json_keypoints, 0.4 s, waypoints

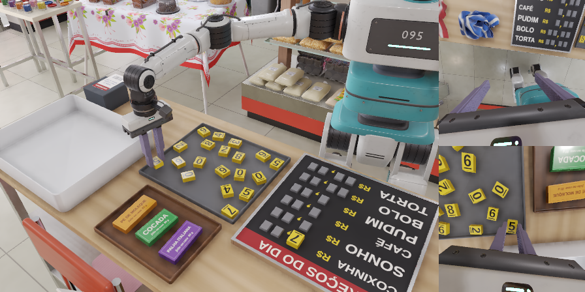R 479 -609 894, 0 0 -100, 88 -48 0, 27. L 266 158 1158, 0 0 -100, 0 -100 0, 128. Base. Camera 1171 -112 1573, -73 -31 -61, -36 93 -5
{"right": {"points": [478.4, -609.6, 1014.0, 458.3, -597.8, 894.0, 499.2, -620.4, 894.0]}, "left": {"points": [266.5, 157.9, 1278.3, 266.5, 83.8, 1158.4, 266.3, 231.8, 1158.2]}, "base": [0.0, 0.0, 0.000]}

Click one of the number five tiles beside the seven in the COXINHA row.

{"right": {"points": [494.0, -561.2, 1037.4, 479.1, -549.3, 917.5, 508.3, -572.6, 917.4]}, "left": {"points": [266.4, 157.8, 1278.7, 266.4, 83.7, 1158.8, 266.3, 231.7, 1158.6]}}
